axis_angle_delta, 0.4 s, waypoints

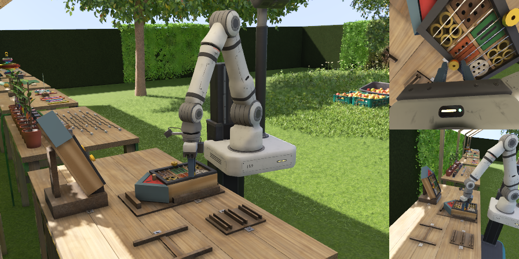R 238 -324 106, 0 -1 -100, -88 47 0, 33. Base. Camera 1433 -757 594, -91 34 -25, 36 93 -2

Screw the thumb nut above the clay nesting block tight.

position: 0.0 0.0 0.0; rotation: 0.00 0.01 1.00 52.6
base: 0.0 0.0 0.0
